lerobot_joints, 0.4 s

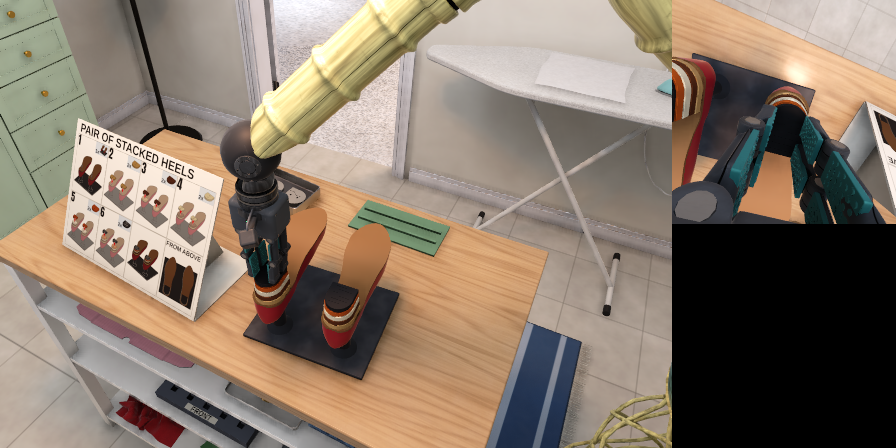R joints 134 -6 9 87 -3 -47 113, 833 -87 1057, 0 0 -100, 98 -20 0, 27. Torso joints 709. Base. Camera 582 482 1693, 16 -73 -67, -98 -21 -1
{"j1.pos": 134.1, "j2.pos": -5.7, "j3.pos": 8.6, "j4.pos": 87.2, "j5.pos": -3.0, "j6.pos": -46.6, "j7.pos": 113.4, "grip.pos": 24, "t1.pos": 708.9, "forward.pos": 0.0, "left.pos": 0.0, "turn_left.pos": 0.0}

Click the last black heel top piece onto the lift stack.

{"j1.pos": 133.5, "j2.pos": -5.9, "j3.pos": 8.5, "j4.pos": 87.1, "j5.pos": -2.9, "j6.pos": -46.2, "j7.pos": 113.4, "grip.pos": 25, "t1.pos": 708.9, "forward.pos": 0.2, "left.pos": 0.0, "turn_left.pos": 0.0}
